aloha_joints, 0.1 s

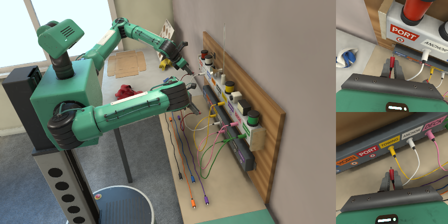R joints 97 -3 -112 88 -116 78 -69, 622 105 120, 56 -14 -82, -23 -97 1, 12. L joints 119 56 -120 115 68 -67 77, 638 319 255, 56 13 -82, 22 -98 0, 12. Torso joints 626. Base. Camera 375 -1021 913, 7 83 -56, 98 -15 -10
[2.084, 0.972, -2.095, 2.000, 1.184, -1.173, 1.339, 0.11, 1.698, -0.050, -1.960, 1.530, -2.032, 1.362, -1.203, 0.11, 0.626, 0.000, 0.000, 0.000]

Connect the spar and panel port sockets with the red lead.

[2.098, 1.004, -2.069, 1.960, 1.249, -1.107, 1.137, 0.00, 1.669, -0.087, -1.969, 1.415, -2.064, 1.238, -1.371, 0.00, 0.626, 0.000, 0.000, 0.000]
